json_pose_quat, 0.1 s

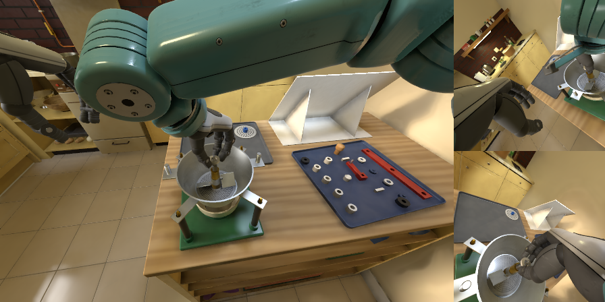R 419 39 1058, 0 1 -100, 77 -64 -1, 15, tips 15 31 124, 24 61 125, 6 63 125. L 382 244 1163, 0 -1 -100, -99 14 0, 35, tips 15 -22 124, 24 -72 125, 6 -72 125. Base. Camera 180 3 1300, 74 2 -67, 3 -100 0
{"right": {"position": [0.419, 0.039, 1.058], "rotation": [0.003, -0.906, -0.423, 0.000], "gripper": 0.015, "thumb": [0.015, 0.031, 0.124], "index": [0.024, 0.061, 0.125], "middle": [0.006, 0.063, 0.125]}, "left": {"position": [0.382, 0.244, 1.163], "rotation": [0.001, 0.657, -0.754, 0.003], "gripper": 0.035, "thumb": [0.015, -0.022, 0.124], "index": [0.024, -0.072, 0.125], "middle": [0.006, -0.072, 0.125]}, "base": [0.000, 0.000, 0.000]}

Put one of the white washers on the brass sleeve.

{"right": {"position": [0.420, 0.038, 1.054], "gripper": 0.000, "thumb": [0.016, 0.042, 0.121], "index": [0.023, 0.055, 0.123], "middle": [0.006, 0.058, 0.123]}, "left": {"middle": [0.006, -0.073, 0.125]}}
